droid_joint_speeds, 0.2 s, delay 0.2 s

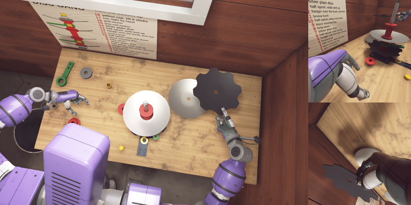R joints 22 47 30 95 86 -63 137, 528 -464 256, 91 40 10, 9 5 -99, 1, tips 16 47 122, 23 63 125, 6 63 124, -10 43 55. L joints 92 68 -89 95 131 -42 -30, 450 204 136, -36 -45 -82, -79 61 0, 40, tips 15 -9 125, 15 -84 125, 7 -44 75, -10 -40 66. Torso joints 392. Base. Camera 219 -202 1349, 25 4 -97, 17 -99 0

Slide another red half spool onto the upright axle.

[0.24, 0.30, 0.00, 0.08, 0.55, -0.51, -0.04, 1.00, 0.000, 0.000, 0.000, 0.000, 0.000, 0.000, 0.000, 0.000, 0.000, 0.000, 0.000, 0.000, -0.25, -0.18, 0.16, -0.86, 0.22, -0.71, -0.79, 0.59, 0.000, 0.000, 0.000, 0.000, 0.000, 0.000, 0.000, 0.000, 0.000, 0.000, 0.000, 0.000, -0.001, 0.000, 0.000, 0.00]
